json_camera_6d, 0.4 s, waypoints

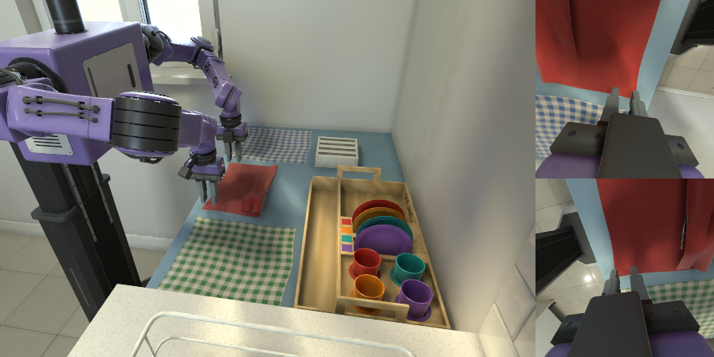R -164 54 951, 2 84 54, 98 8 -16, 22. L -114 -71 1144, 2 84 54, -98 -8 17, 22. Base. Camera 1405, -2 -84 -54
{"right": {"position": [-0.164, 0.054, 0.951], "rotation": [0.180, -0.533, 0.827, 0.983, 0.079, -0.164], "gripper": 0.022}, "left": {"position": [-0.114, -0.071, 1.144], "rotation": [-0.187, 0.534, -0.825, -0.982, -0.081, 0.171], "gripper": 0.022}, "base": [0.000, 0.000, 0.000]}

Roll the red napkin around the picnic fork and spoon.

{"right": {"position": [-0.170, 0.068, 0.962], "rotation": [0.182, -0.534, 0.826, 0.983, 0.084, -0.163], "gripper": 0.022}, "left": {"position": [-0.120, -0.056, 1.156], "rotation": [-0.184, 0.528, -0.829, -0.983, -0.079, 0.168], "gripper": 0.022}, "base": [0.000, 0.000, 0.000]}
